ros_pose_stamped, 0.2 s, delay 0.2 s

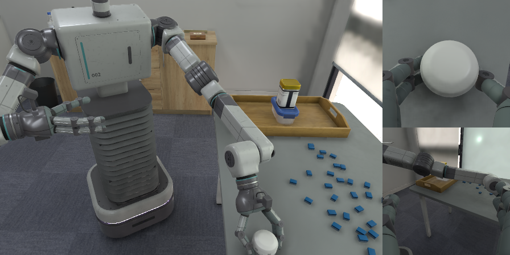R 575 -149 1068, -7 99 -7, 100 8 2, 126, tips 0 -75 146, 12 74 147, -12 74 147. L 941 158 778, 70 -11 -70, -15 -99 0, 54, tips 0 39 145, 12 -31 146, -12 -33 147. Camera 1168 -178 1383, -73 39 -56, 47 89 1
right_pose: {position: {x: 0.5755, y: -0.1493, z: 1.0676}, orientation: {x: -0.491, y: -0.542, z: -0.470, w: 0.494}}
right_gripper: {position: 0.1261}
right_thumb: {thumb_x: 0.0000, thumb_y: -0.0749, thumb_z: 0.1456}
right_index: {index_x: 0.0115, index_y: 0.0736, index_z: 0.1467}
right_middle: {middle_x: -0.0115, middle_y: 0.0736, middle_z: 0.1467}
left_pose: {position: {x: 0.9414, y: 0.1578, z: 0.7782}, orientation: {x: 0.920, y: -0.071, z: 0.384, w: 0.028}}
left_gripper: {position: 0.0540}
left_thumb: {thumb_x: 0.0000, thumb_y: 0.0392, thumb_z: 0.1455}
left_index: {index_x: 0.0115, index_y: -0.0311, index_z: 0.1463}
left_middle: {middle_x: -0.0115, middle_y: -0.0327, middle_z: 0.1465}

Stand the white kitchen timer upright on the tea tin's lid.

right_pose: {position: {x: 0.5755, y: -0.1493, z: 1.0675}, orientation: {x: -0.491, y: -0.542, z: -0.470, w: 0.494}}
left_pose: {position: {x: 0.9398, y: 0.1588, z: 0.8172}, orientation: {x: 0.920, y: -0.071, z: 0.385, w: 0.028}}
left_gripper: {position: 0.0394}
left_thumb: {thumb_x: 0.0000, thumb_y: 0.0122, thumb_z: 0.1385}
left_index: {index_x: 0.0115, index_y: -0.0095, index_z: 0.1404}
left_middle: {middle_x: -0.0115, middle_y: -0.0091, middle_z: 0.1406}
